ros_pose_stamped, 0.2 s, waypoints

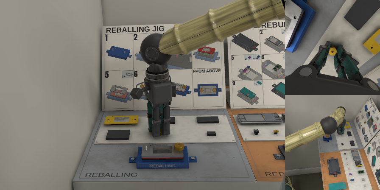R 807 78 23, 0 0 -100, 99 12 0, 22. Camera -69 269 487, 91 -15 -37, -18 -98 -4
pose: {position: {x: 0.8074, y: 0.0776, z: 0.0232}, orientation: {x: 0.664, y: 0.747, z: 0.000, w: 0.002}}
gripper: {position: 0.0219}

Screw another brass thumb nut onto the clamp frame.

pose: {position: {x: 0.8072, y: 0.0775, z: 0.0231}, orientation: {x: 0.662, y: 0.750, z: -0.002, w: 0.004}}
gripper: {position: 0.0160}
